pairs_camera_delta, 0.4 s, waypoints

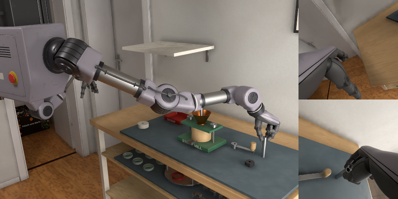R 473 156 1224, 5 95 30, 96 -13 26, 10, tips 15 34 124, 22 59 125, 5 58 125, -12 43 56, -28 40 51. L -360 -34 1789, 5 95 30, -57 28 -78, 96, tips 15 12 123, 26 -105 124, 5 -106 125, -16 -106 122, -40 -102 103. Base. Camera 641, -5 -95 -30

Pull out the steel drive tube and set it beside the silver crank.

R: position x=-1 y=+0 z=+0 grip=+2 thumb thumb_x=+0 thumb_y=-1 thumb_z=+0 index index_x=+0 index_y=+1 index_z=+0 middle middle_x=+0 middle_y=+1 middle_z=+0 ring ring_x=+0 ring_y=+0 ring_z=+0 little little_x=+0 little_y=+0 little_z=+0 | L: position x=+0 y=+0 z=+0
